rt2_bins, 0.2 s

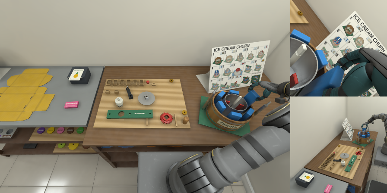R 424 -397 1033, 11 3 -99, 97 20 12, 43, tips 12 11 105, 20 66 105, 5 66 105. Base. Head 0 52. Camera 15 157 1542, 61 0 -79, 0 -100 0

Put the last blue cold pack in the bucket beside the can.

0 128 128 124 128 128 128 167 128 128 128 128 128 128 128 128 128 128 128 128 128 128
